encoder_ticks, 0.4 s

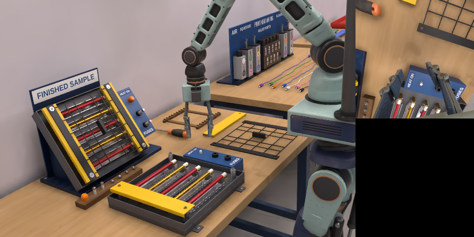R joints -36 34 -15 115 17 33 65, 433 175 103, 0 1 -100, -84 -55 0, 62. Torso joints 453. Base. Camera -433 1346 714, 59 -72 -36, -79 -61 -8
1640,2432,1872,3358,2241,2425,2792,62,453,0,0,2048

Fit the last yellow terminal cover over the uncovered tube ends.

1771,2458,1850,3365,2282,2401,2749,62,453,0,0,2048
